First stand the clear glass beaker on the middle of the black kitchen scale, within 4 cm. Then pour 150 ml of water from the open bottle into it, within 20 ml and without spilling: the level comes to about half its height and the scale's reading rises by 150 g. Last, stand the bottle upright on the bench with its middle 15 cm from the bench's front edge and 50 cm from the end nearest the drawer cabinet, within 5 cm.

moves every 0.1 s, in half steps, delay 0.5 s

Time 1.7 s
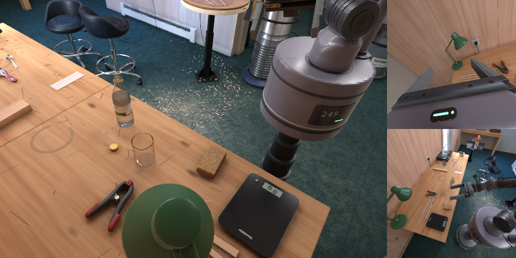C545 R545560375471531410411525538110e626488447

hold
R493498501
R483496506
R461496510
R438494516502500501500
R423498521504500500500
R417504525506500500500
R417512525508500501500
R417522525513500501500
R418534523514502501500
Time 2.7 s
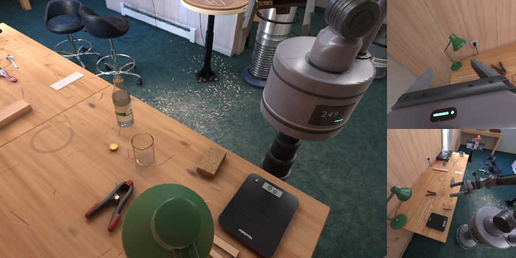C545 R537559377471532410411525537110e618488446

R420544522514502501500
R427554522517500500500
R431564522517500500500
R436572520516502502500
R441576518518502503500
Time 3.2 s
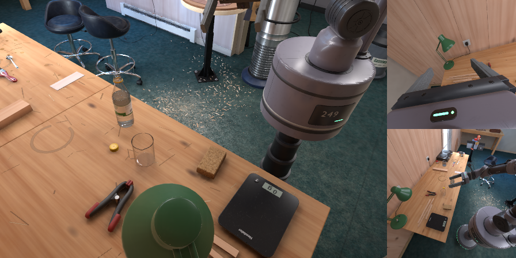C545 R514564384473540413410522538110e598491445

R448580518519500501500
R453586516519500501500
R455588515519500501500
R460590514519500501500
R463590513517500500500
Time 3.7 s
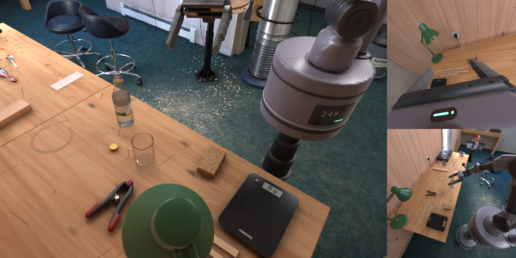C545 R496582390473553419410515540110e578499445

R463590511517500500500
R463588511518500503500
R464588509518500503500
R465586507516502502500
R465586506514502501500
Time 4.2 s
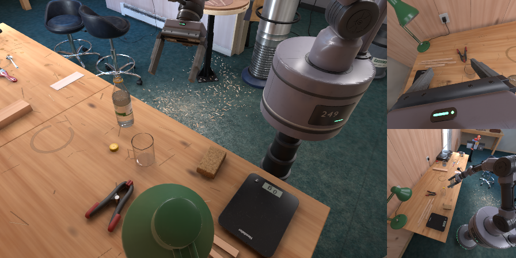C545 R484607394475566429409509540110e561511444

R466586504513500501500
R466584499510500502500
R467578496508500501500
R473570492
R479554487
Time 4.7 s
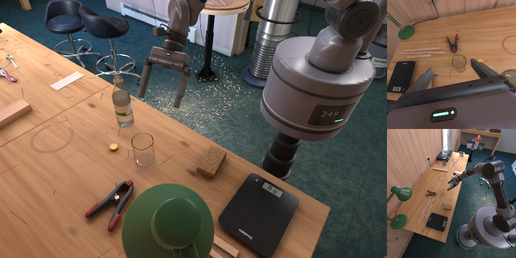C545 R474631396476575439408503540110e548525441

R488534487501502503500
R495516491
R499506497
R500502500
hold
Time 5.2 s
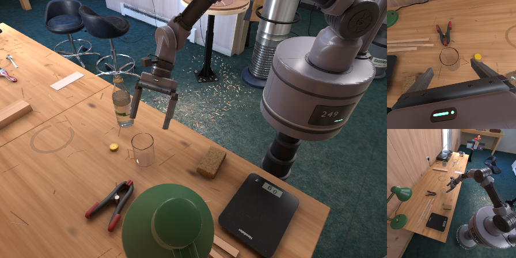C545 R466651395477579443408501539110e539543439

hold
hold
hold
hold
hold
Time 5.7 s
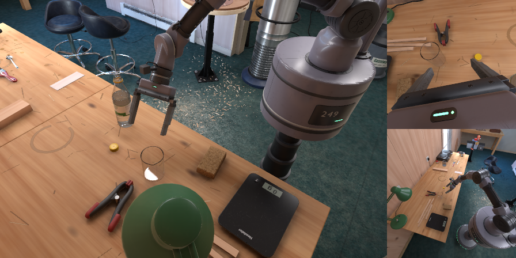C545 R465653394475579443408500540110e539544438

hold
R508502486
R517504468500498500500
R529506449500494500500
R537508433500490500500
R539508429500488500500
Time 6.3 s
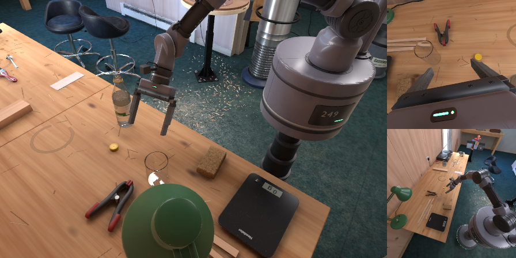C545 R465653394475579443408500540110e539544438

R537512433500488500500
R526520439500490500500
R513530445500492500500
R503540454498494499500
R496544462498496499500
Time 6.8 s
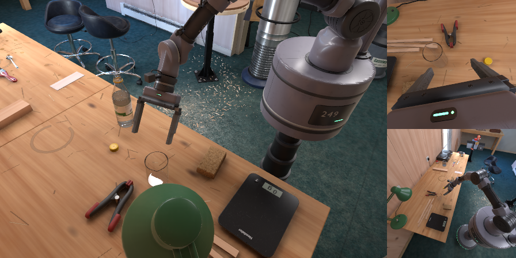C545 R472655381478579442406500535110e541543430

R491542468
R491538473
R493526480
R496514490499500502460
R497506497499500502460
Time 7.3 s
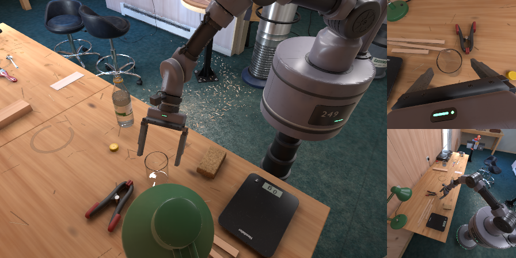C545 R476663366483579441404500527110e540553421

R499504497500500500460
hold
R500500500500500500460
R499500502500500500478
hold
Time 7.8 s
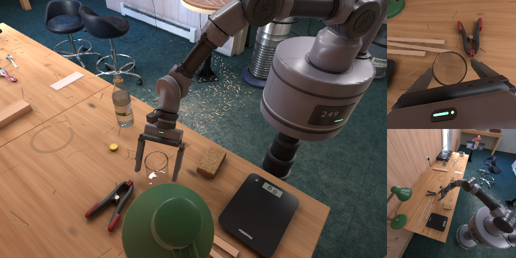C545 R475671360484579441404500527110e539560419

R500500500
hold
hold
hold
R500492500
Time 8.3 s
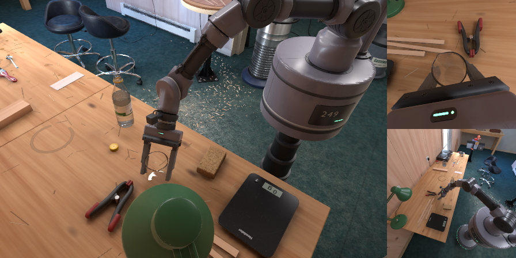C545 R475671360484579441404500527070e539561418

R500480500
R500458500
R500436500
R505424498500498500500
R513420494500496500500
R536434486501492498500
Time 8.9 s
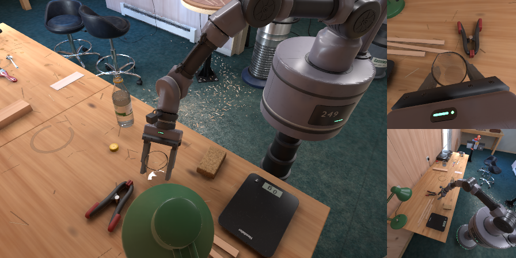C545 R475669360484579441404500527069e539559419

R558452478501488498500
R574476471500486500500
R584498467501482498500
R587506466499480497500
R589508466499480497500
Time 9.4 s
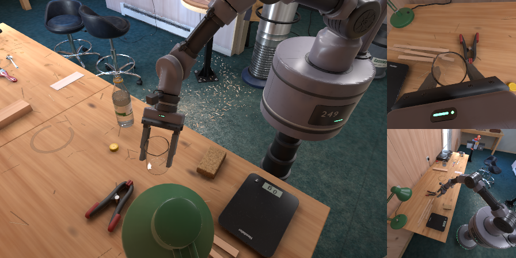C545 R478650358485579440403500524069e544542419

R591508467501480498500
R591508465500480500500
R594508464498480499500
R594508464499480497500
R594508464501478498500
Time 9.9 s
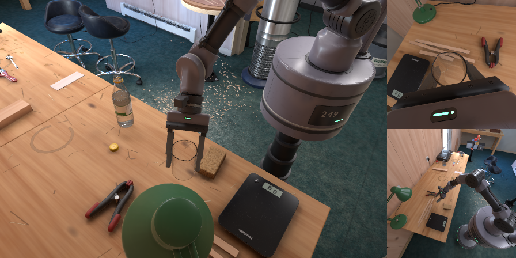C545 R501648350495579439400500508069e551533413

R596508465501478498500
R596510465498482499500
R593514466498484499500
R581524470
R564536474501494498500
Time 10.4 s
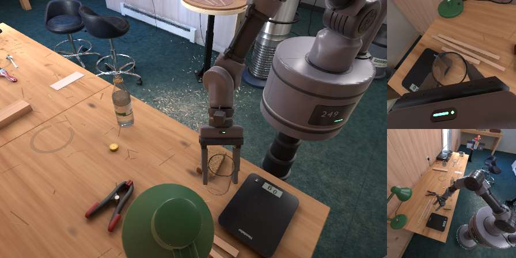C545 R526650340506579439401499489069e558529405

R538536485
R515526495
R504514501
hold
hold
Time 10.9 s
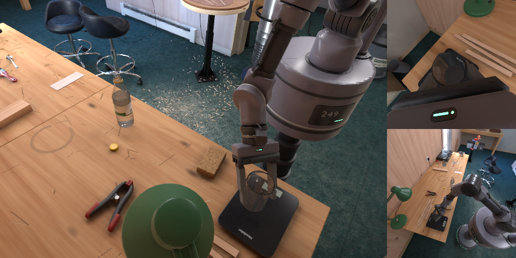C545 R550656331514579440403500478069e565531395

R500498500
R500500500
R500508500
R500516500
R500522500
R500524500
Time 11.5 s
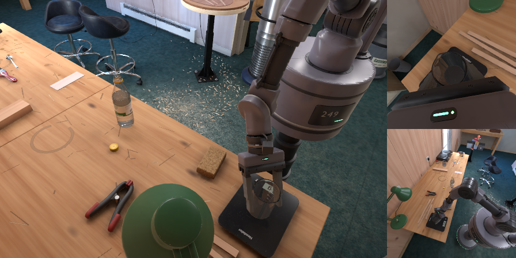C545 R552660330514579440403500477069e565533393

R500518500
R500510500
R500504500
R500502500500500500540
hold
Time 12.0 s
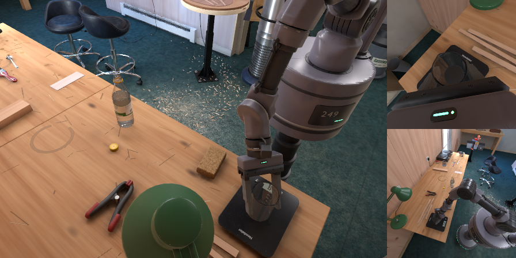C545 R552665330514579440403500477069e563537392

hold
hold
hold
hold
hold
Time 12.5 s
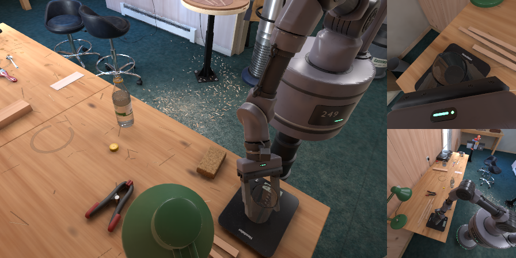C545 R552666330514579440403500477069e563538391

hold
R498490510
R494474519
R491454533
R488442547
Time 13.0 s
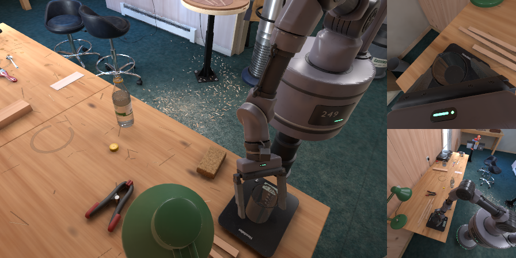C545 R552667330514579440403500477109e563539391

R482438555500502500500
R476440559498504499500
R466450564498506499500
R456462567498510499500
R445476568497512501500
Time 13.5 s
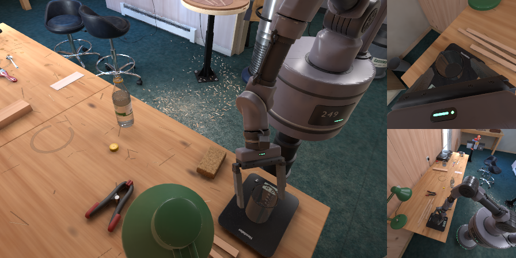C545 R550657337514579440403500477109e563530398

R438486568497514501500
R436492569496518500500
R434496568496522500500
R431498570495522502500
R431496570495522502500
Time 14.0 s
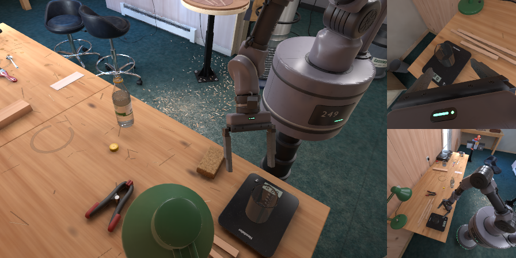C545 R541645353509577437401499484109e563520410

R431496571495522502500
R429496571495524502500
R428496573495524502500
R428496573495524502500
R428494573495524502500
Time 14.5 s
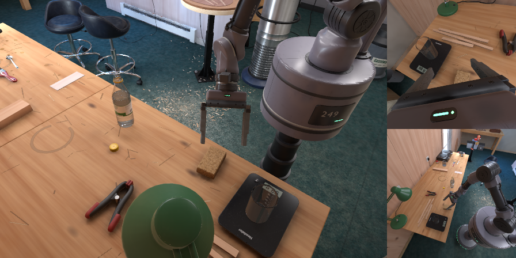C545 R521643374495574433400498504109e555519429

R430494573495522502500
R431496571496522500500
R431496571496524500500
R431494570497524503500
R431496570497524503500
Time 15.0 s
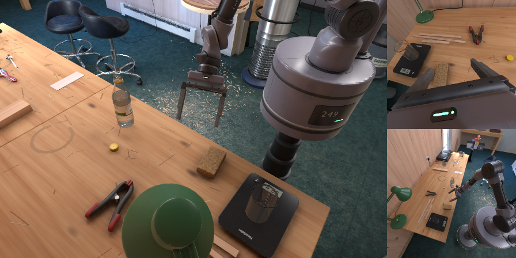C545 R502641395479569431404497526109e551522443

R431496570495522502500
R431494570495522502500
R433496570497520503500
R436496569497516503500
R435498567497514503500
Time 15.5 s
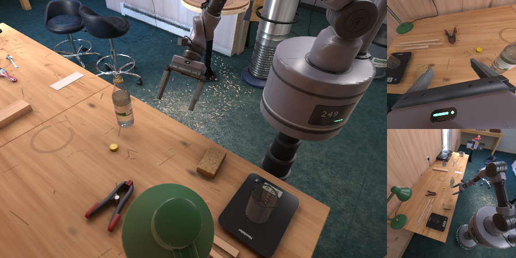C545 R483640415465566434411499546109e548527455

R433500561497512501500
R432506551499508502500
R435514539499506502500
R450516517
R470516499
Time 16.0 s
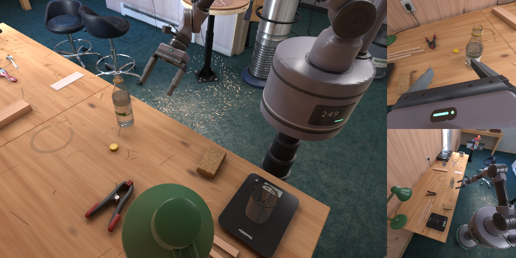C545 R465639434453562437420500560109e545534465

R485510494
R495502496502502501500
hold
R500500500
R499502497
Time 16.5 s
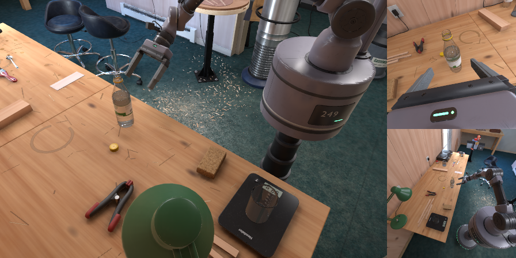C545 R451642442451561438422501563109e541546468

R491510490
R482522480499500502500
R470536467497502503500
R461544457497502503500
R458548453
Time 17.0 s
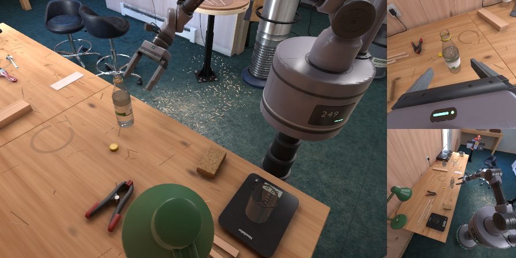C545 R450642441450562439423500563109e541547467

R461546457499502504500
R465540463
R471534469
R480524479
R489512489499502502460
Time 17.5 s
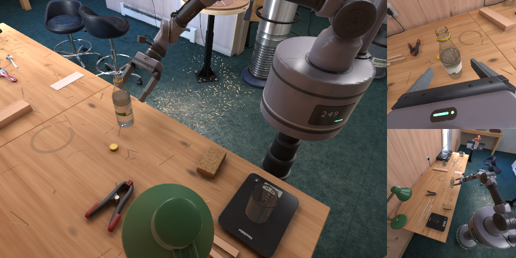C545 R442652432450560438423500563109e536560462

R493504495499500502460
R496502499500500500460
R498502499
R500500500500500500460
R500500500500500500480
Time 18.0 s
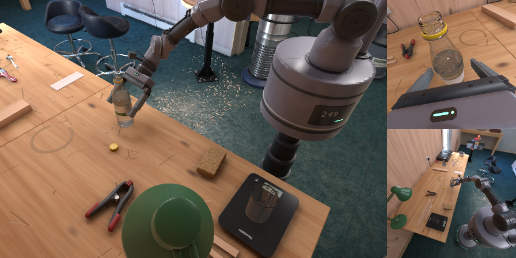C545 R435660425448559438423500564109e534573458

R500500500
hold
hold
hold
hold
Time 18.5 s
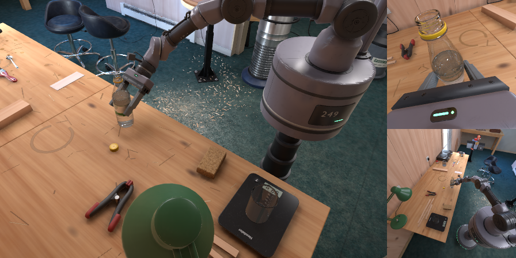C545 R435661424448559438423500564069e534574458

R500490500
R500478500
R503456499
R507436499
R515430495501498498500
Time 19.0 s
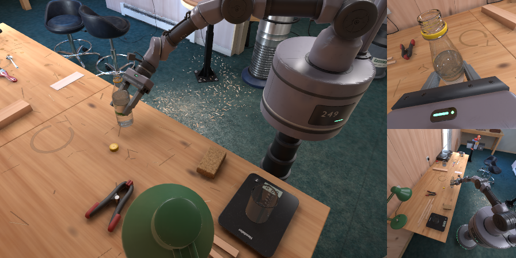C545 R435661424448559438423500564059e534574458

R524432488499496497500
R542444480500494496500
R558458474500492494500
R566474468499490491500
R572488464498488488500
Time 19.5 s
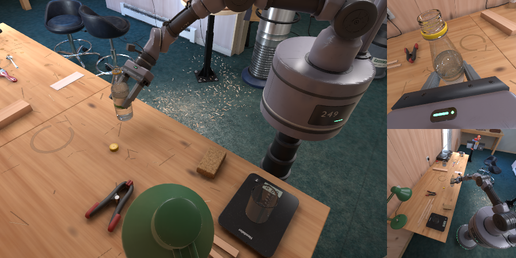C545 R436648424449559438423500564059e535561457

R577496464499484487500
R579500465500482485500
R581502463501480481500
R583502464499476480500
R584502462500476478500
